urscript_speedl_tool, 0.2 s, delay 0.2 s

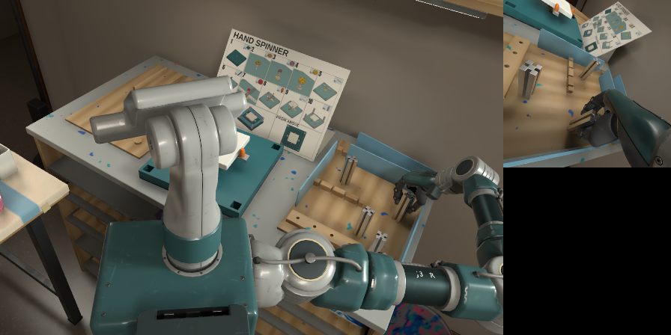R 486 784 729, -1 100 1, -51 -1 86, 22, tips 15 28 125, 24 65 126, 6 65 126, -10 40 66, -22 39 60. Base. Camera 1708, 6 68 73, 100 -9 0

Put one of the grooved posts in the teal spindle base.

speedl(in_tool([0.000, 0.000, 0.000, 0.00, 0.00, 0.00]), a=5)
rq_move(242)
set_thumb([0.007, 0.064, -0.016])
set_index([-0.004, -0.021, -0.010])
set_middle([0.000, -0.009, -0.010])
set_ring([0.000, 0.000, -0.011])
set_little([0.001, 0.000, -0.010])
set_base([0.000, 0.000, 0.00])
